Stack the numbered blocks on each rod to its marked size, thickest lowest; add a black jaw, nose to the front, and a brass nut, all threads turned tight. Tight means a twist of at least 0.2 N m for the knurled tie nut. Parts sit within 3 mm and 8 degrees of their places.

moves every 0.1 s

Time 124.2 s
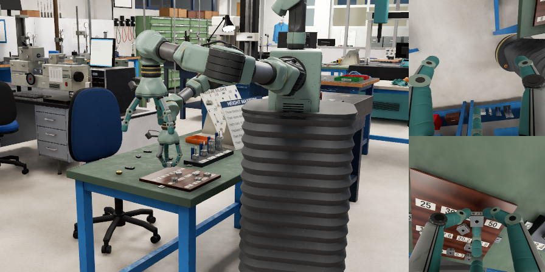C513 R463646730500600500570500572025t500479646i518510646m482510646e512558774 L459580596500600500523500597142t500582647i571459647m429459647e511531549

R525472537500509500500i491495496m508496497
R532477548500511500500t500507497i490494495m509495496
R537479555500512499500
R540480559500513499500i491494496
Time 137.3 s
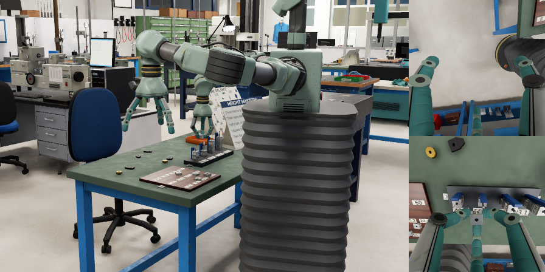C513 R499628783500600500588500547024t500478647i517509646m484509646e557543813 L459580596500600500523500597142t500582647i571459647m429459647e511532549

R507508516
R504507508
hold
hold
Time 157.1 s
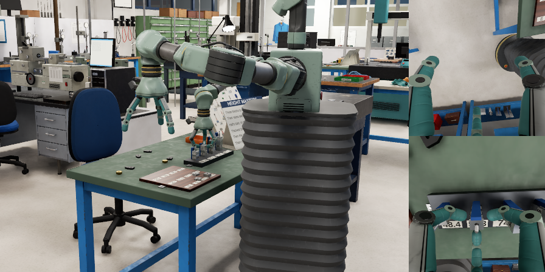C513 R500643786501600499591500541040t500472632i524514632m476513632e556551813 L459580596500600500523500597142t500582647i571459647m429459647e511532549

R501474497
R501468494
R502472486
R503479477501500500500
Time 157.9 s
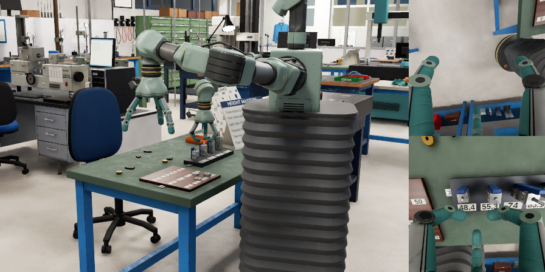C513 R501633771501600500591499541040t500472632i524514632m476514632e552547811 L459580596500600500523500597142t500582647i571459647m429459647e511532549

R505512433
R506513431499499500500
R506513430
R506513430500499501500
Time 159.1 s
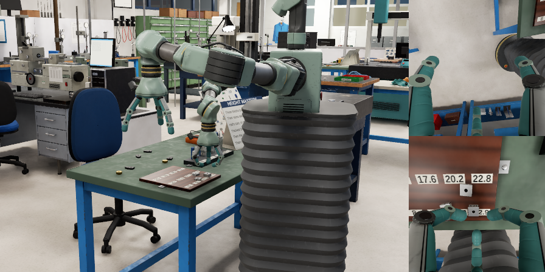C513 R504645714500600500590500544040t500472632i524514632m476514632e516564779 L459580596500600500523500597142t500582647i571459647m429459647e511532549

R502508493
hold
hold
hold
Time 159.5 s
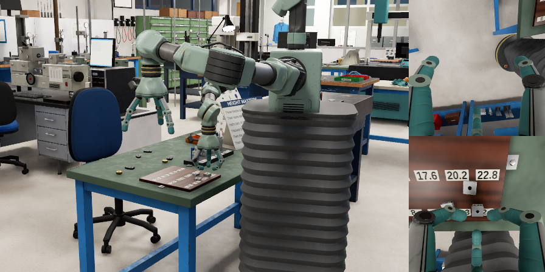C513 R504648712500600500590500544040t500472632i524514632m476514632e515566777 L459580596500600500523500597142t500582647i571459647m429459647e511532549

hold
R499505503
R497510505
R497515506
R498517505
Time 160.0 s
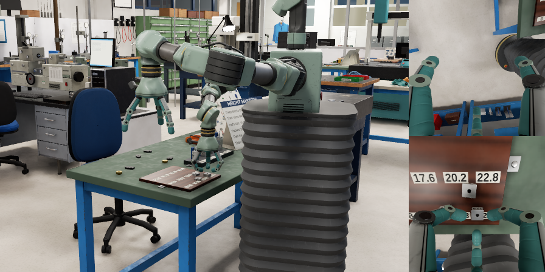C513 R503651712500600500590500544040t500472632i524514632m476514632e516568777 L459580596500600500523500597142t500582647i571459647m429459647e511532549

R499517503
R500514502
R501509501
hold
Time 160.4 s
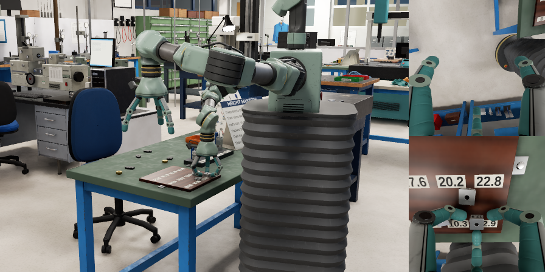C513 R503656713500600500590500544040t500472632i524514632m476514632e517571777 L459580596500600500523500597142t500582647i571459647m429459647e511532549

hold
Rt500505500i496498500m504498500
R501499500t500506500
Ri496498500m504498500
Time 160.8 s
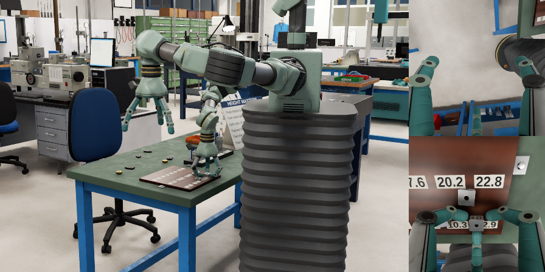C513 R503656713500600500590500544034t500476632i522512632m478512632e517571777 L459580596500600500523500597142t500582647i571459647m429459647e511532549

Rt500503500i496498500m504498500
Rt500502500i496498500m504498500
Rt500502500i496498500m504498500
Rt500499500i499500500m501500500
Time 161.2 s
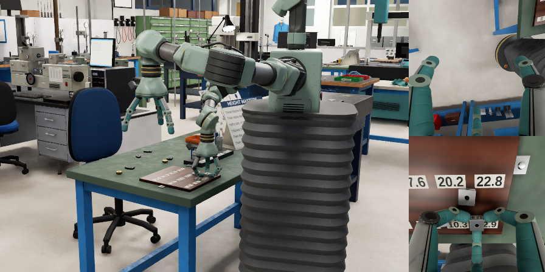C513 R503656713500600500590500544027t500478633i519511633m482510633e517571777 L459580596500600500523500597142t500582647i571459647m429459647e511532549

Rt500501499i497498498m503498498
Rt500502498i496498497m504497497
hold
Rt500503499
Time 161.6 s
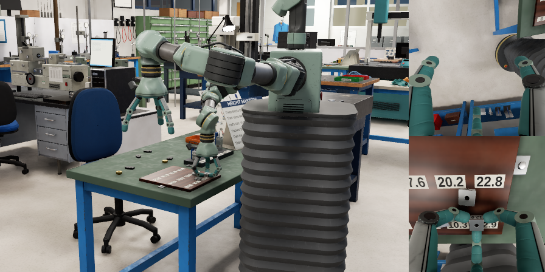C513 R503656713500600500590500544025t500478632i518510632m483510632e517571777 L459580596500600500523500597142t500582647i571459647m429459647e511532549

Rt500502499i498498499m502499499
hold
hold
R501491501
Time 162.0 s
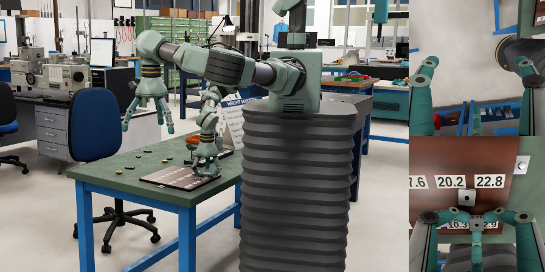C513 R503656713500600500590500544025t500478632i518510632m483510632e517571777 L459580596500600500523500597142t500582647i571459647m429459647e511532549

R501482501
R501468501
R501458501e494470503
R501450500
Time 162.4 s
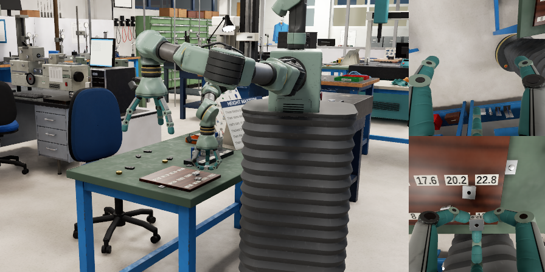C513 R503647713500600500590500544025t500478632i518510632m483510632e516566778 L459580596500600500523500597142t500582647i571459647m429459647e511532549

R501447501
R502447502
R503450506
R504459514
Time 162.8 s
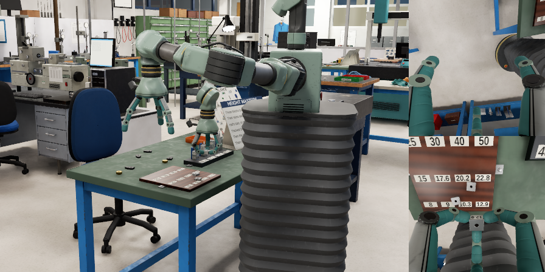C513 R503630714500600500590500544025t500478632i518510632m483510632e515554780 L459580596500600500523500597142t500582647i571459647m429459647e511532549

R505470525
R508482540
R510490553
R511495563
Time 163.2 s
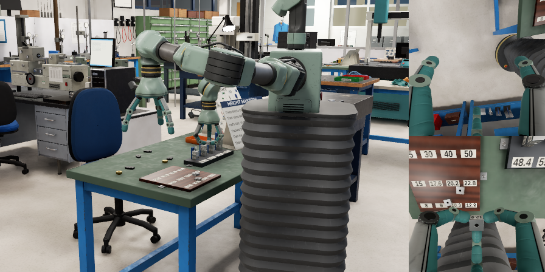C513 R505625727500600500590500544025t500478632i518510632m483510632e523548790 L459580596500600500523500597142t500582647i571459647m429459647e511532549

R512497569
R513498571
R513499573501499500500
R513499573
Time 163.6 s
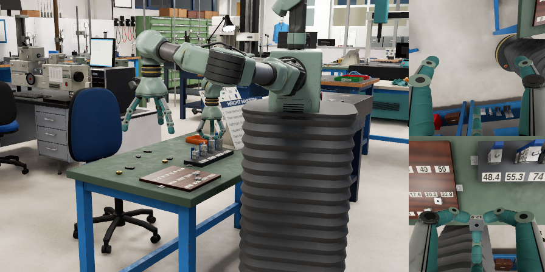C513 R508624749500600500590500544025t500478632i518510632m483510632e541545805 L459580596500600500523500597142t500582647i571459647m429459647e511532549

R513499573e561491531
R513498573i498497499
R513499572
R513499573
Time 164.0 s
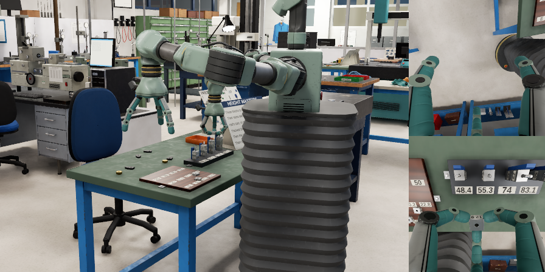C513 R512624772500600500590500545025t500478632i518510632m483510632e561543815 L459580596500600500523500597142t500582647i571459647m429459647e511532549

R513499573
R513498573
R513498571
R512498566
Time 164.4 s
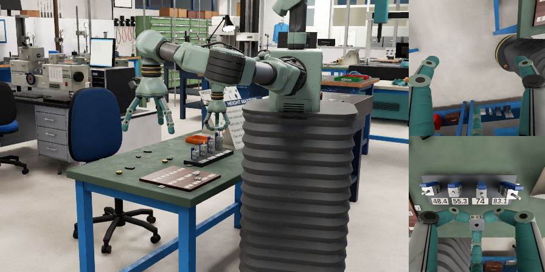C513 R516624796500600500590500545025t500478632i518510632m483510632e578543819 L459580596500600500523500597142t500582647i571459647m429459647e511532549

R512499560
R510501551500499500500
R508503542
R505507529
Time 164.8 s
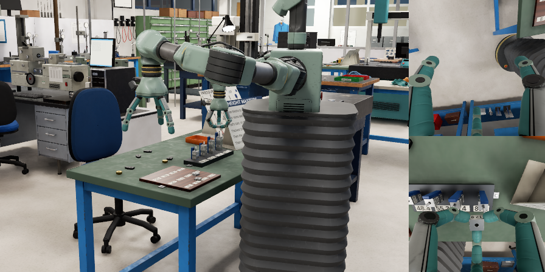C513 R519625811500600499589500545025t500478632i518510632m483510632e585544819 L459580596500600500523500597142t500582647i571459647m429459647e511532549

R504509518501500500500m501498499
R502507508
hold
R501500500
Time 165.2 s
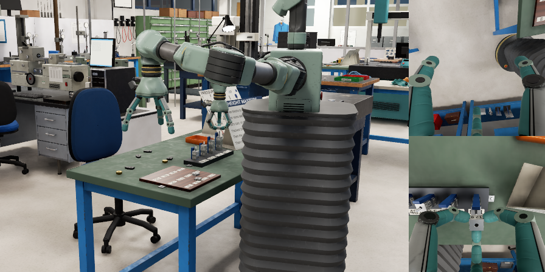C513 R519628815500600500589500545025t500478632i518510632m483509632e586545819 L459580596500600500523500597142t500582647i571459647m429459647e511532549

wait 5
R501499498
hold
hold
hold
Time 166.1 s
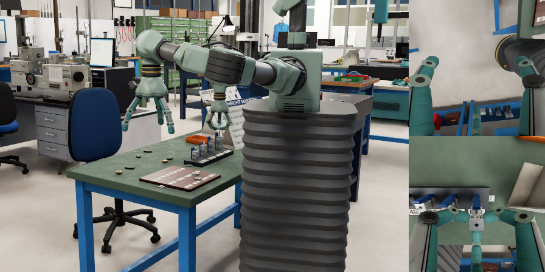C513 R519628815500600500589500545025t500478632i518510632m483509632e586545819 L459580596500600500523500597142t500582647i571459647m429459647e511532549

hold
R501500499500500499500
R501503499
R501504499
R501505500
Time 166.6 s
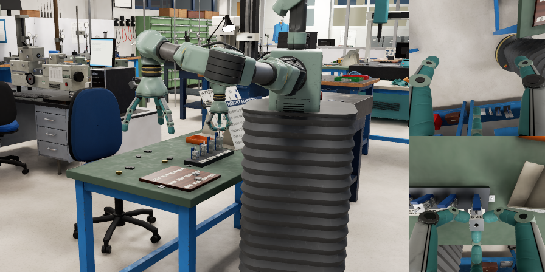C513 R519629815501600500589499545025t500478632i518510632m483509632e585545819 L459580596500600500523500597142t500582647i571459647m429459647e511532549

R501504500
R501504500
hold
hold
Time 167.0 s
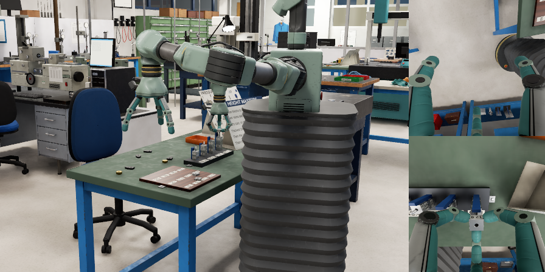C513 R519631815501600500589499545025t500478632i518510632m483509632e585546819 L459580596500600500523500597142t500582647i571459647m429459647e511532549

hold
hold
R501504499e493498500
R501509499
R501513499
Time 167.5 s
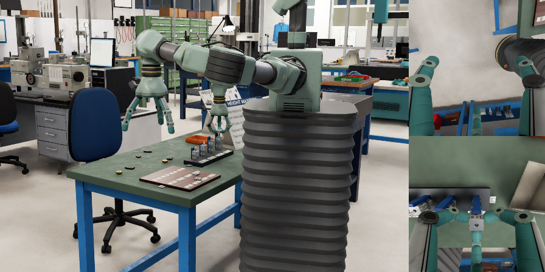C513 R519632815501600500589499545025t500478632i518510632m483509632e584545819 L459580596500600500523500597142t500582647i571459647m429459647e511531549

R501513500
R501511500
R501507500i498498499m501499500
R501504500t500501500i499499500m500499500
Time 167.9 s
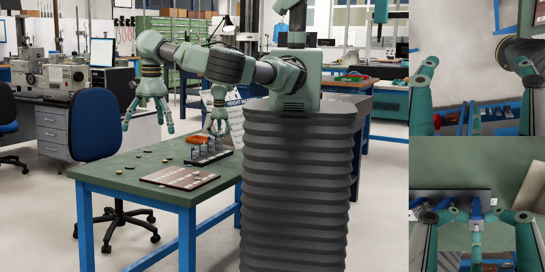C513 R519636815501600500589499545026t500478632i518510632m482509632e582546819 L459580596500600500523500597142t500582647i571459647m429459647e511531549

Rt500499500i501500500m499500500
Rt500498500i502501500m498501500
Rt500496500i503502500m497502500
Rt500495500i504502500m496503500
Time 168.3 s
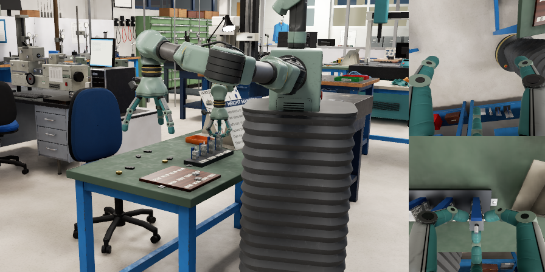C513 R519637815501600500589499545031t500475632i520511633m480511632e582546819 L459580596500600500523500597142t500582647i571459647m429459647e511531549

Ri504503500m496503500
Rt500498500
R501499499m498502500
hold
R501497499
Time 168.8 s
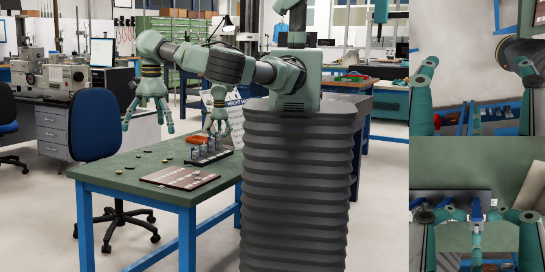C513 R519637815501600500589499545039t500472632i524514633m476514633e582547819 L459580596500600500523500597142t500582647i571459647m429459647e511531549

R501491499
R501482499
R500472498
R500465494500500501500
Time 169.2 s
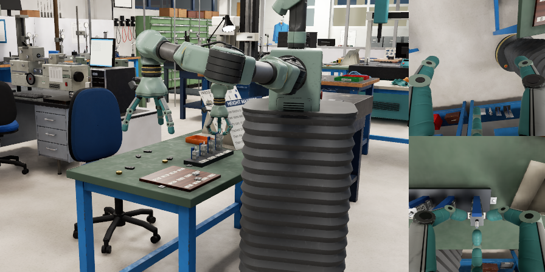C513 R519633815501600500589499545039t500472632i524514633m476514633e584545819 L459580596500600500523500597142t500582647i571459647m429459647e511531549

R497467486
R495474475
R491484462500501500500
R487491450500502500500
